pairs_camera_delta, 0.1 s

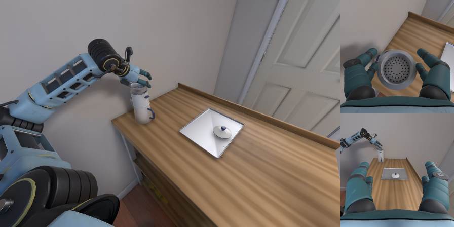R 518 22 143, -63 -42 65, 77 -47 43, 112, tips 19 -66 131, 19 66 131, -19 66 131, -19 -66 131. L -143 -152 558, 19 5 98, 97 16 -19, 81, tips 19 48 131, 19 -49 131, -19 -52 130, -19 50 130. Base. Head 34 38. Camera 468, 0 -79 -62

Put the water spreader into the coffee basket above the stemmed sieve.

R: position x=+0 y=+0 z=+0 rotation rx=+0.1 ry=+0.0 rz=+0.0 | L: position x=-5 y=-7 z=+13 grip=-1 index index_x=+0 index_y=+0 index_z=+0 middle middle_x=+0 middle_y=+16 middle_z=+1 ring ring_x=+0 ring_y=-17 ring_z=+1 | base forward=+0 left=+0 turn_left=+0.0
